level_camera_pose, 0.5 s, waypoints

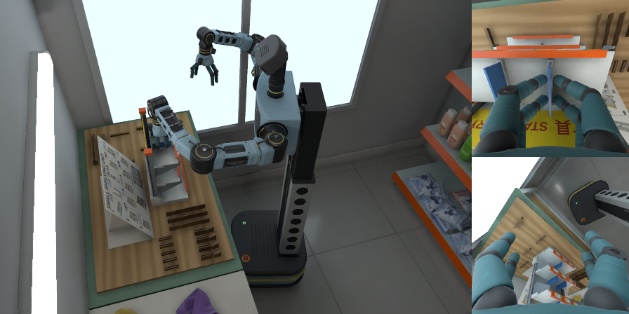R -129 1282 1733, -6 99 -12, 88 0 -48, 103, tips 18 -60 131, 19 59 131, -19 59 131, -19 -59 131. L -290 1317 1306, -4 100 3, 21 4 -98, 8, tips 18 12 131, 19 -12 131, -19 -11 131, -19 13 131. Base. Camera 1611, 2 73 68, 100 -2 0
R468821683494599488588500452103t500500500i500500500m500500500r500500500 L428829577496600503521504402008t500500500i500500500m500500500r500500500 B500500500

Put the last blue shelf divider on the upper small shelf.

L428824576496600503521504402016t500504500i500495500m500494500r500504500
